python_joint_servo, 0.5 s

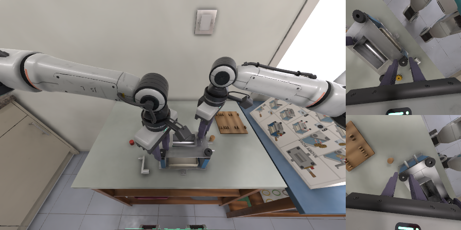R joints 86 35 -83 105 88 -95 -160, 438 -130 129, 0 0 -100, -77 64 0, 37. L joints 103 21 -101 116 -82 79 149, 346 40 131, 0 0 -100, -84 55 0, 37. Torso joints 354. Base. Head 0 46. Camera 151 0 525, 70 0 -72, 0 -100 0
right.servo_j([1.499, 0.611, -1.453, 1.833, 1.531, -1.661, -2.796])
right.gripper.move(0.037)
left.servo_j([1.801, 0.375, -1.763, 2.025, -1.424, 1.381, 2.607])
left.gripper.move(0.037)
torso.move(0.354)
base.move(0.000, 0.000, 0.000)
head.move(-0.001, 0.800)

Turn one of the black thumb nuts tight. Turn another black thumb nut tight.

right.servo_j([1.499, 0.611, -1.452, 1.833, 1.532, -1.662, -2.794])
right.gripper.move(0.000)
left.servo_j([1.799, 0.376, -1.763, 2.024, -1.426, 1.382, 2.601])
left.gripper.move(0.000)
head.move(-0.003, 0.800)
